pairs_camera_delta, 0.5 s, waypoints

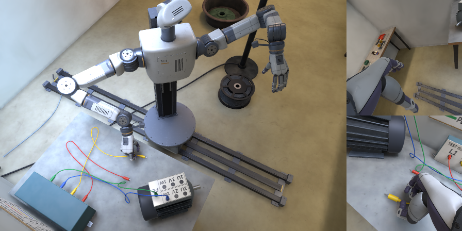R -198 214 1352, 35 57 75, -25 82 -51, 11, tips 17 28 106, 17 65 108, 7 44 74, -10 41 66, -22 39 60. L 457 -166 1162, 1 53 85, -25 -82 51, 96, tips 15 12 123, 21 -106 124, 4 -106 125, -13 -107 122, -28 -104 102. Base. Camera 1289, -1 -53 -85

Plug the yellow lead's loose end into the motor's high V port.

R: position x=+21 y=+20 z=+22 rotation rx=+0.0 ry=+0.0 rz=+0.0 grip=+1 thumb thumb_x=+0 thumb_y=+0 thumb_z=+0 index index_x=+0 index_y=+0 index_z=+0 middle middle_x=+0 middle_y=+0 middle_z=-1 ring ring_x=+0 ring_y=+0 ring_z=+0 little little_x=+0 little_y=+0 little_z=+0 | L: position x=+0 y=+0 z=+0
